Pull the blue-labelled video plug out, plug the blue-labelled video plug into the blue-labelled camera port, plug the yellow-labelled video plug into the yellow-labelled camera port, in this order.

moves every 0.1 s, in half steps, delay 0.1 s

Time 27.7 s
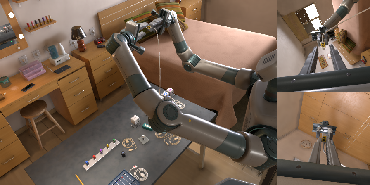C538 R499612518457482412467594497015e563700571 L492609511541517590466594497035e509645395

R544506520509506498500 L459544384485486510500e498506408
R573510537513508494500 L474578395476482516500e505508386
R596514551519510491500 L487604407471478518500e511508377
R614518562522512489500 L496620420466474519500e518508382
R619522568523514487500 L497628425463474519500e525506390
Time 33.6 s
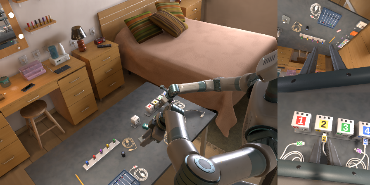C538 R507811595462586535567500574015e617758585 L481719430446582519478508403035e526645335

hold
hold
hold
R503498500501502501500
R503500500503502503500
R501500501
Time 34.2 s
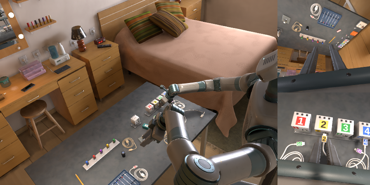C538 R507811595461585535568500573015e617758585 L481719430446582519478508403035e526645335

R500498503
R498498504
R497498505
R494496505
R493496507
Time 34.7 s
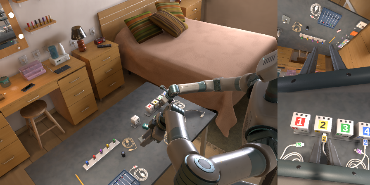C538 R506812596461585536568500573015e617759585 L481719430446582519478508403035e526645335

R491496508
R489496512
R488498513
R488498513
R491498511
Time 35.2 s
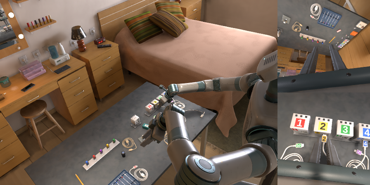C538 R506812596462585535568500573015e615758584 L481719430446582519478508403035e526645335

R498496504
R503496500
R506496498
hold
R504496496
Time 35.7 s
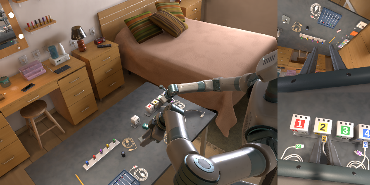C538 R505812597461585536568500573015e616758584 L480719430446582519478508403035e526645335

hold
R504496496
hold
hold
R501496499
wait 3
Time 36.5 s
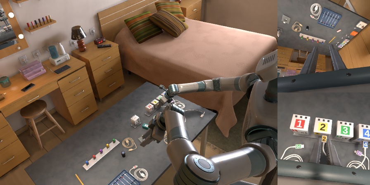C538 R505812597461585536568500573015e616758584 L481719430446582519478508403035e526645335

R501498499
hold
hold
hold
R501498499500500500525
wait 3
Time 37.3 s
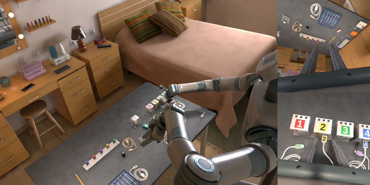C538 R505812597461585536568500573040e616758584 L481719430446582519478508403035e526645335

R504494499
R512480492
R522462483
R531436472
R536416468
R533400474
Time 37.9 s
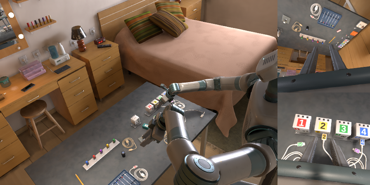C538 R508807594461585536568500573040e618757586 L481719430446582519478508403035e526645335

R527396479500500500515
R518404487
R509418492499500499515
R504438496
R501456499
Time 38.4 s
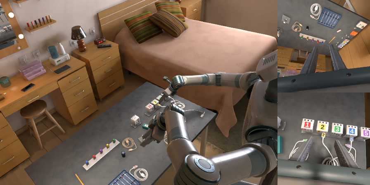C538 R513787590460585536568501573070e618750591 L481719430446582519478508403035e526645335

R501474499
hold
hold
hold
hold
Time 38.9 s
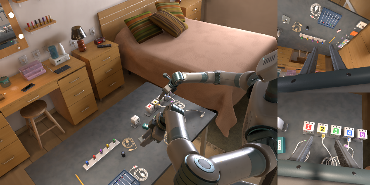C538 R513782590461585536568500573070e616748591 L481719430446582519478508403035e526645335

hold
hold
hold
hold
hold
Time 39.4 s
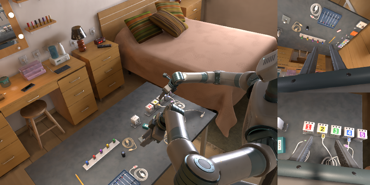C538 R513782590461585536568500573070e616748591 L481719430446582519478508403035e526645335

hold
hold
hold
hold
hold
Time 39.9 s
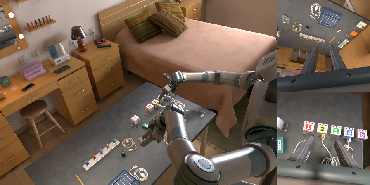C538 R513782590461585536568500573070e616748591 L481719430446582519478508403035e526645335

done
